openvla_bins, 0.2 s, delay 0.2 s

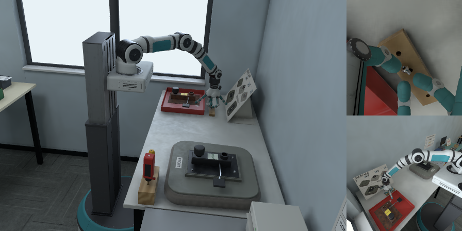R 278 -64 2182, -5 89 45, 0 45 -89, 23, tips 0 -20 132, 112 -36 130, 12 16 133, -12 16 133, -111 -36 131. Base. Camera 948, 5 -89 -45

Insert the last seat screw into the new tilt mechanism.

128 131 129 128 128 128 37 128 128 128 128 128 128 128 128 128 128 128 128 128 128 128 128 128 128
